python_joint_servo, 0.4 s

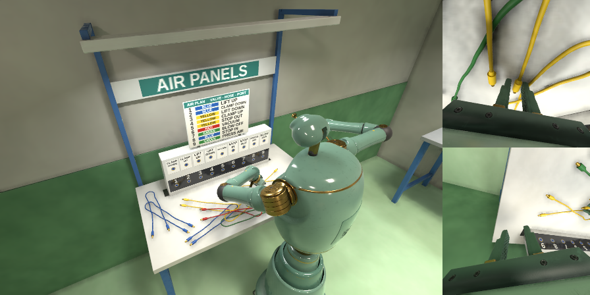R joints 83 116 -86 124 112 -65 10, 326 -496 208, 41 12 -91, -26 97 1, 31. L joints 69 9 -96 86 84 -63 10, 411 -100 15, 2 -43 -90, 100 6 -1, 22. Torso joints 339. Base. Camera -281 781 1079, 65 -53 -55, -65 -76 -4
right.servo_j([1.450, 2.021, -1.496, 2.171, 1.952, -1.126, 0.171])
right.gripper.move(0.031)
left.servo_j([1.212, 0.159, -1.673, 1.503, 1.460, -1.091, 0.173])
left.gripper.move(0.022)
torso.move(0.339)
base.move(0.000, 0.000, 0.000)

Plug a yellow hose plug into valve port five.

right.servo_j([1.450, 2.021, -1.495, 2.170, 1.954, -1.127, 0.170])
left.servo_j([1.208, 0.157, -1.674, 1.498, 1.458, -1.088, 0.170])
left.gripper.move(0.000)
